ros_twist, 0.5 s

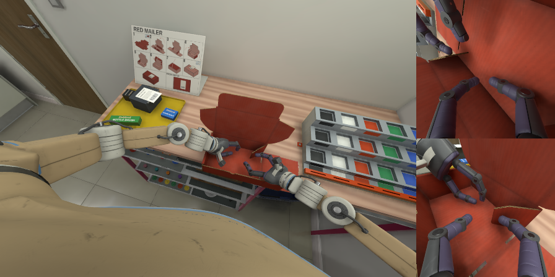R 401 -73 927, 52 71 -47, 81 -59 0, 49, tips 0 -33 146, 0 32 146. L 430 12 902, 38 -56 -74, -41 61 -68, 17, tips 0 14 143, 0 -19 146. Base. Head 17 57. Camera 76 20 1531, 52 16 -84, 29 -96 0

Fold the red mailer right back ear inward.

right_twist: {linear: {x: 0.039, y: 0.035, z: -0.001}, angular: {x: 0.00, y: 0.00, z: 0.00}}
right_gripper: {position: 0.048}
right_thumb: {thumb_x: 0.000, thumb_y: 0.000, thumb_z: 0.000}
right_index: {index_x: 0.000, index_y: 0.001, index_z: 0.002}
left_twist: {linear: {x: 0.000, y: 0.002, z: 0.001}, angular: {x: 0.00, y: 0.00, z: 0.00}}
left_gripper: {position: 0.059}
left_thumb: {thumb_x: 0.000, thumb_y: 0.000, thumb_z: 0.000}
left_index: {index_x: 0.000, index_y: 0.000, index_z: 0.000}
cmd_vel: {linear: {x: 0.000, y: 0.000}, angular: {z: 0.000}}
head: {pan: 0.00, tilt: 0.00}
